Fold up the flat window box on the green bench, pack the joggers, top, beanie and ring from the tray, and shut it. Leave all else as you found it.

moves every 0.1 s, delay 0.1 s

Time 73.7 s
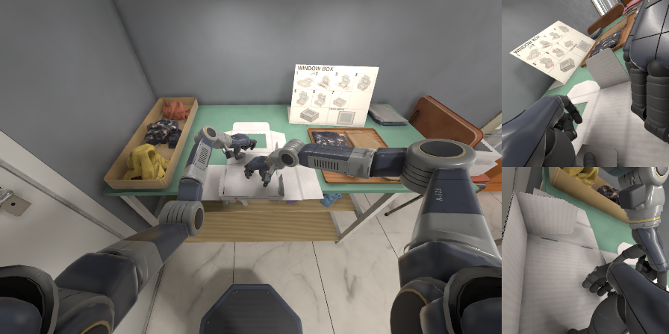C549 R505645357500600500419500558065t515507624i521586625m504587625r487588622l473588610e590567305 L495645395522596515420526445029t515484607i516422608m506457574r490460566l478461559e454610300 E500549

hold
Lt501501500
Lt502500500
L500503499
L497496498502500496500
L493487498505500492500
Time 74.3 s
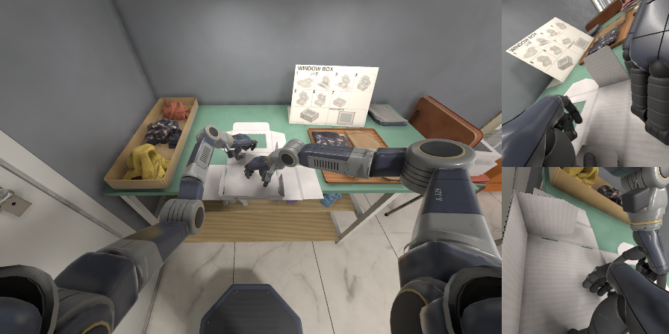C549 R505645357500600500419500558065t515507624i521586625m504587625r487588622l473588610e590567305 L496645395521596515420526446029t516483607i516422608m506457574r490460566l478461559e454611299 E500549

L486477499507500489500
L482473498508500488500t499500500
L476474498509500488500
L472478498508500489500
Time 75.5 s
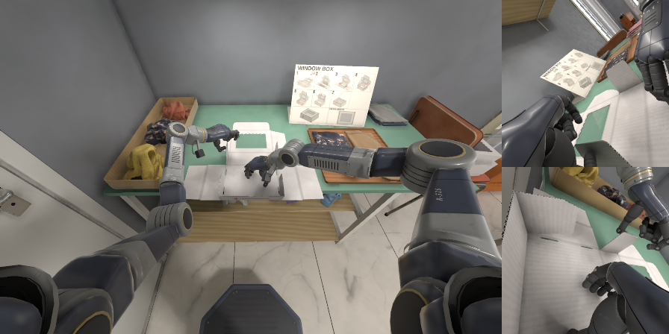C549 R505645357500600500419500558065t515507624i521586625m504587625r487588622l473588610e590567305 L477630395534588532419545463029t516483607i516422608m506457574r490460566l478461559e445612299 E500549

L498502499503505508500
L498501499503505508500
L498501500503506507500
L497501500503506507500
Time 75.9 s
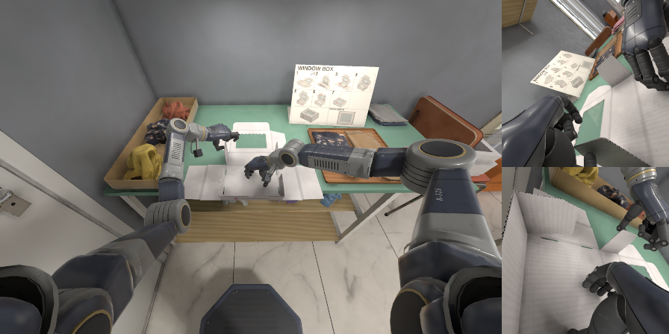C549 R505645357500600500419500558065t515507624i521586625m504587625r487588622l473588610e590567305 L475631395527590533412537471029t516483607i516422608m506457574r490460566l478461559e444610300 E500549

L497501500503505507500
L497501500503505507500
L498501500503505507500
L497502499503505508500
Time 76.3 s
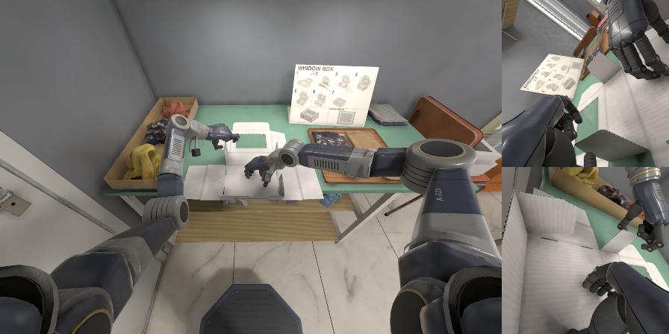C549 R505645357500600500419500558065t515507624i521586625m504587625r487588622l473588610e590567305 L474631396520591536406528480029t516483607i516422608m506457574r490460566l478461559e443608302 E500549

L497502499503505508500
L497501500503505507500
L498501500503505507500
L498501500503505507500
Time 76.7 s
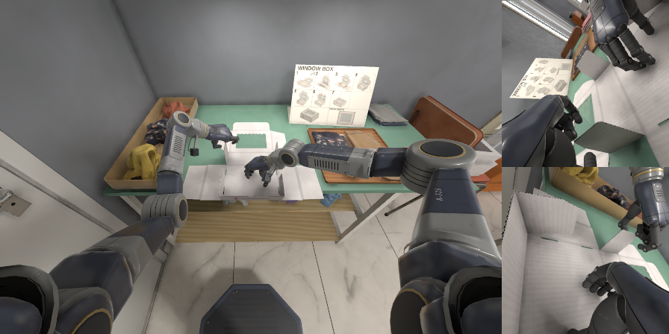C549 R505645357500600500419500558065t515507624i521586625m504587625r487588622l473588610e590567305 L472632396513591539402518489029t516483607i516422608m506457574r490460566l478461559e442607303 E500549

L499501499502503504500
hold
L500500499
hold
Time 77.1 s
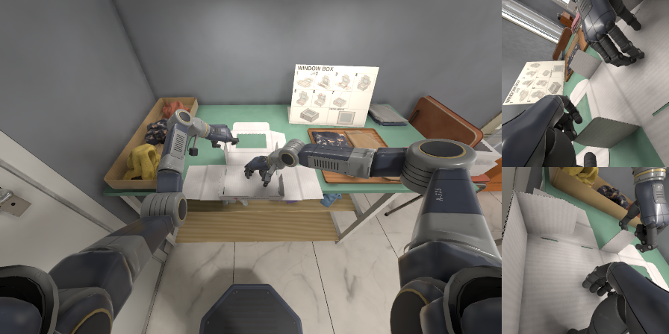C549 R505645357500600500419500558065t515507624i521586625m504587625r487588622l473588610e590567305 L472632396509591541401514493029t516483607i516422608m506457574r490460566l478461559e442607303 E500549

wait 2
L499501500501503503500
L498501500502505506500
L497501499503505507500
L497502499503504506500
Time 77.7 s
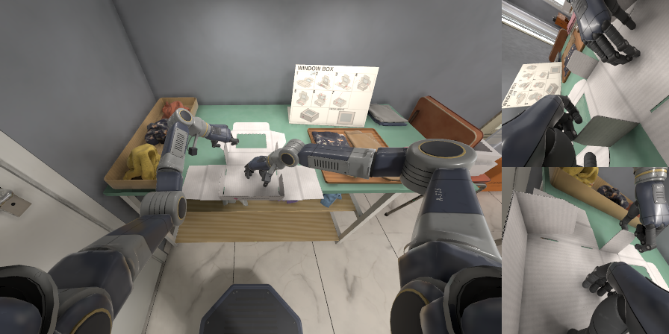C549 R505645357500600500419500558065t515507624i521586625m504587625r487588622l473588610e590567305 L471633396506590542400508498029t516483607i516422608m506457574r490460566l478461559e442606304 E500549

hold
L500500500500501501500
hold
hold
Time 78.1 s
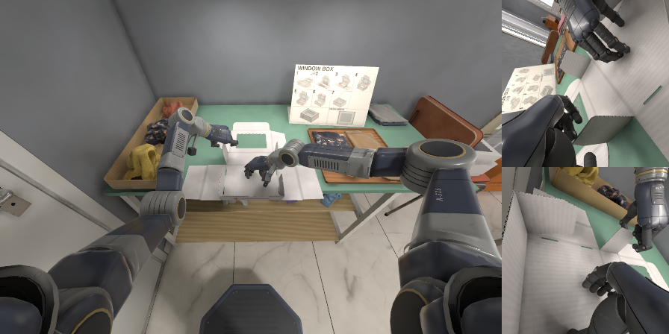C549 R505645357500600500419500558065t515507624i521586625m504587625r487588622l473588610e590567305 L471633396504590544400504501029t516483607i516422608m506457574r490460566l478461559e442605304 E500549

hold
hold
hold
L500499500
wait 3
L499500500500500499500t501495500i501505500
hold
